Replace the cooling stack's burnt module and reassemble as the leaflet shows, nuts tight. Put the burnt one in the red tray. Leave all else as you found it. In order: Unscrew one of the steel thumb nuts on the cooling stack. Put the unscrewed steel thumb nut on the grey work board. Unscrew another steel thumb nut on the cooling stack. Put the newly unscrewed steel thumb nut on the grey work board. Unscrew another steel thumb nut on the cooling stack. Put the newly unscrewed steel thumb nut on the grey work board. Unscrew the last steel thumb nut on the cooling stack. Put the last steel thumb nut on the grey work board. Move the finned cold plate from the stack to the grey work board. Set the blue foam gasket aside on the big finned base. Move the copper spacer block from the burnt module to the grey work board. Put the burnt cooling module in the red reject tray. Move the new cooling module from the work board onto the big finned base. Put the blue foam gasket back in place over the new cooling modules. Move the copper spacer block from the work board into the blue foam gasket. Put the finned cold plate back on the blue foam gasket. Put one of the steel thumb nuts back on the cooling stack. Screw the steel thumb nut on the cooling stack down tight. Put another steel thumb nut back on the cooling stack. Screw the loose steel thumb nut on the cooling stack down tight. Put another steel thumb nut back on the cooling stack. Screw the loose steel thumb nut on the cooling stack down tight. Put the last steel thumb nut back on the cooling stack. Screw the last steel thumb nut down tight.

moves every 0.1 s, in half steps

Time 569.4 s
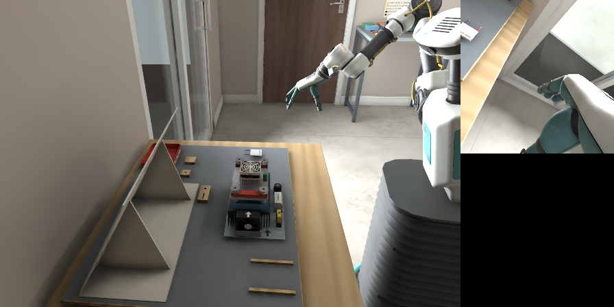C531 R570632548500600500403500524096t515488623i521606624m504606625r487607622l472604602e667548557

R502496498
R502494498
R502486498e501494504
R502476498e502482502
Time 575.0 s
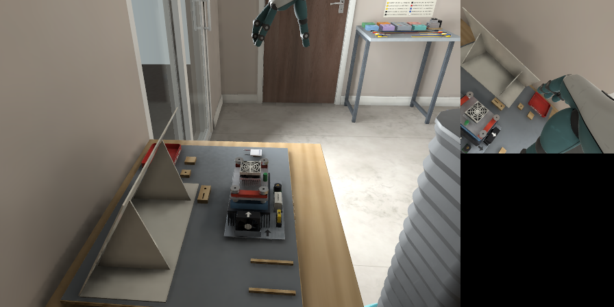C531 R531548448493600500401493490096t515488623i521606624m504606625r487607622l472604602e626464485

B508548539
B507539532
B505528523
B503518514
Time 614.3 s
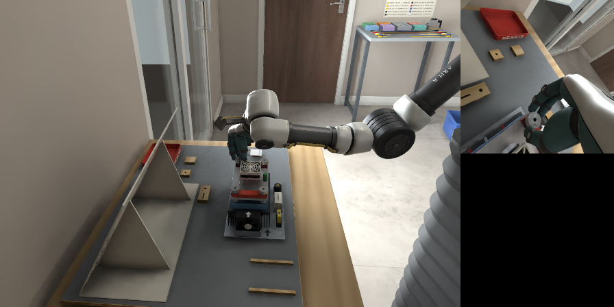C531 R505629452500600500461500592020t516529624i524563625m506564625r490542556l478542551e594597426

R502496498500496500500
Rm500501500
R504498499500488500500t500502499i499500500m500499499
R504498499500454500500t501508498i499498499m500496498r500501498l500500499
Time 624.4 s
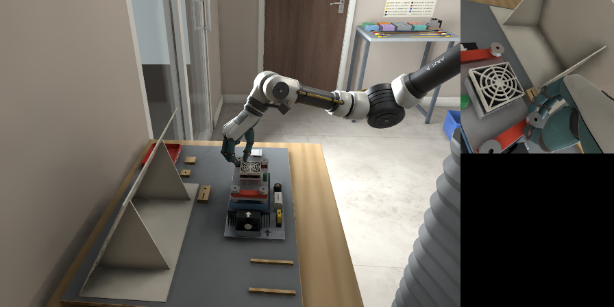C531 R505629452500600501416501446015t516531624i524561625m506562625r490541558l478541553e603592459

R500496498498404500500r500501498l500501498
R500496498498410500500
R500496498498440500500
Rr500501499
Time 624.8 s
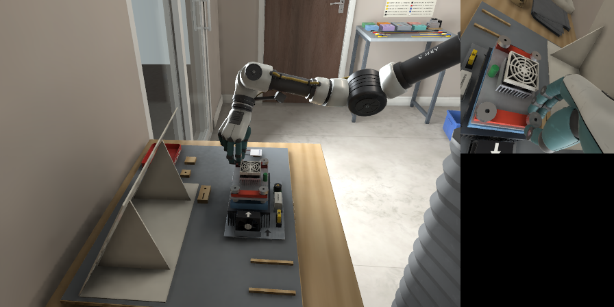C531 R505629453500600500460500408015t516531624i524561625m506562625r490541557l478542551e589582456

hold
hold
R502496500
hold
R502496498
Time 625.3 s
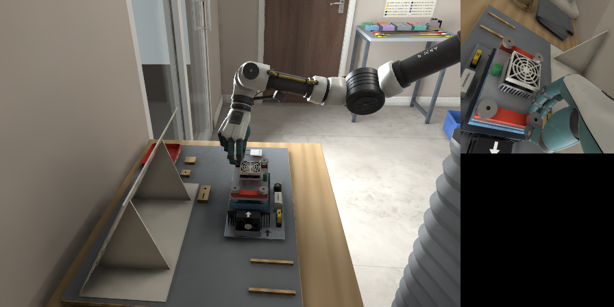C531 R505629453500600500462500407015t516531624i524561625m506562625r490542556l478542551e588582456

hold
Rt499510498i499495499m500497499r500501500
R501496496500502500500t500502500i500499500m500499500r500501500
R499496496500516500500t500498500i500502500m500501500r500499500
R500498498500550500500t500497500i500503500m500503500r500499500
R502498498500580500500
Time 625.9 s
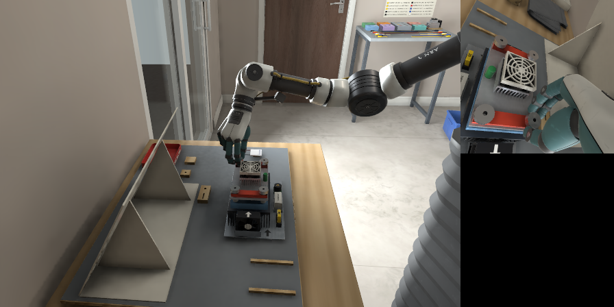C531 R505629453500600500448500414020t516528625i524563625m506563625r490542556l478542551e592585458

R505496497500594500500i500502500
R504494497500598500500i500502500m500501500r500499502l500499501
R503496495500600500500m500501500r500499506l501498505
R501498496500604500500t499500500l500499504
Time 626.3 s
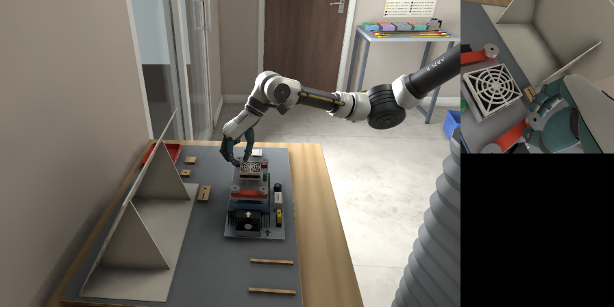C531 R505629452501600500405501468023t516527625i524566625m506565625r491541558l478540552e605595457

R502498498502604500500l500499503
R502498498502608500500r500500502l500499504
R500498498502608500500r500500502l501499504
R500498498502610500500l501500504
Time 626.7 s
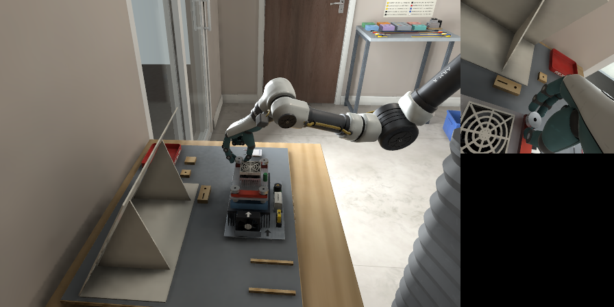C531 R505629452500600499409500542024t515527625i524566626m506566625r491541563l478539558e605602441

R502498498502608498500r500500502
R501498496502608498500r499500502l500500501
R502496498504576497500
R504496497504536497500
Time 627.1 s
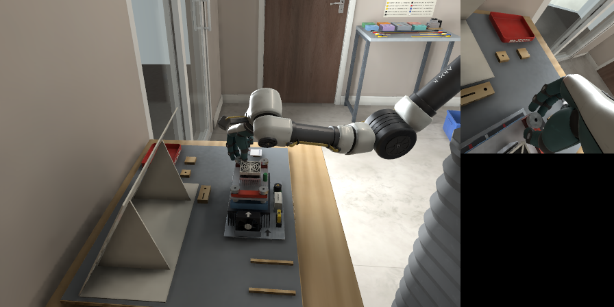C531 R505629452499600499457500590024t515527625i524566626m506566625r490540565l479539560e595597427

Rr500500501
R504496497500500500500
hold
Rt500504500i500497500m500498500
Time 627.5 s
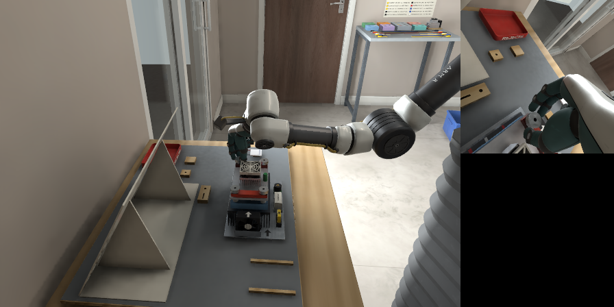C531 R505629452500600500461500592024t515527625i524566626m506566625r490540566l479539560e594597426

Rt500506500i500494500m500496500
R502496498500496500500t500506500m500496500
R502496500t500501500i500496500m500496501
R502498500500494500500t501506498i499497499m500498499
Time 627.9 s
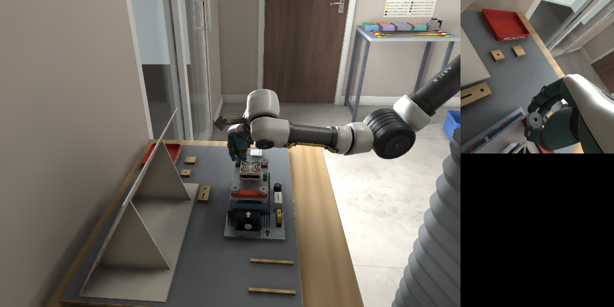C531 R505629452500600500459500591018t515530625i524562626m506563626r490540566l479539560e595597426

R504498499500466500500t501512496i499495498m500497498r500500497l500500498
R504498499500426500500t501517495i498494498m500495497l501500497
R504494499500400500500r500500497
R502494500500392500500i499493498m500494498r500500497l501501497
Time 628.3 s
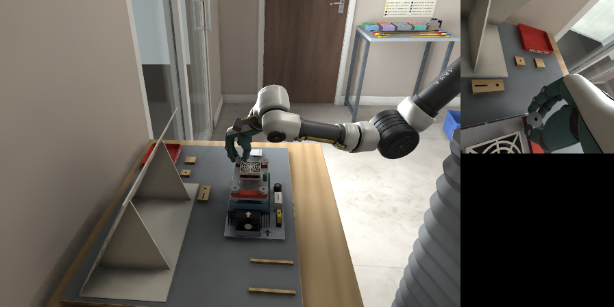C531 R505629452501600500424500565015t516532624i524562626m506562625r490540563l479539557e602601434

R500494500498392500500i499492497r500500497
R500492500498392502500l500500498
R500492500498394502500r500500497l500500498
R500492498498396502500
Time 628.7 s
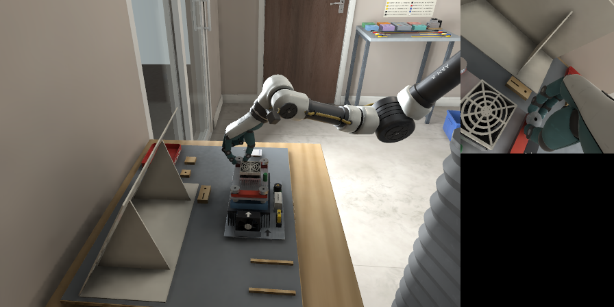C531 R505629452501600500400501494014t517532624i524562625m506562625r490540560l479540555e607599452

R500492498498398500500t499514495r500501497l500501498
R500492498498400500500
R500490498498400500500
R500490498498402502500t498514496r500501499l500501498
